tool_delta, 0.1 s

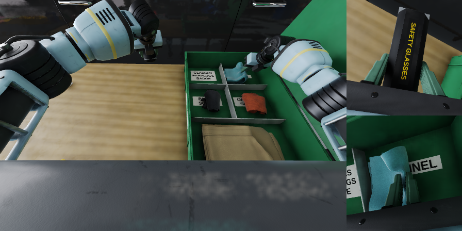R 399 451 583, -10 89 45, 99 12 -2, 8. L -114 338 558, -12 84 53, 97 -1 24, 55. Base. Head 0 58. Camera 518, 0 85 53, 100 0 0

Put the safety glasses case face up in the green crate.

R495512509496500498497 L500500500500500500493 B500500500
